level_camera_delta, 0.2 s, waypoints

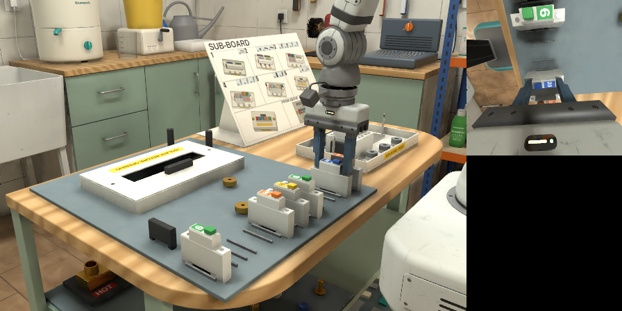R 192 305 804, 0 100 0, -75 0 66, 51. Base. Camera 373, 0 34 94, 100 1 0

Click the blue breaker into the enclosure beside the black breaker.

R499500500500500500460 B500500500
